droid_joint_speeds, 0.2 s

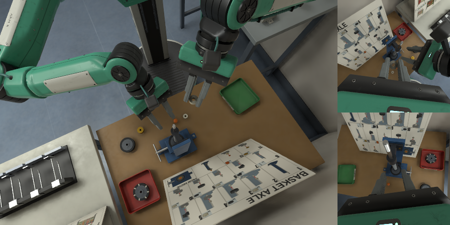R joints 73 41 -70 117 -123 83 48, 611 -121 292, 51 19 -84, 38 -93 2, 39. L joints 90 23 -73 101 -104 79 32, 617 -39 401, 37 -39 -84, -72 -70 0, 20. Torso joints 627. Base. Camera 757 -124 812, -30 4 -95, 34 94 -7

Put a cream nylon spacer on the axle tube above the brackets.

[-0.20, 0.53, 0.08, 0.58, 0.12, -0.15, -0.15, 0.64, 0.03, -0.44, -0.08, -0.49, -0.11, -0.06, -0.03, 0.90, 0.000, 0.000, 0.000, 0.00]
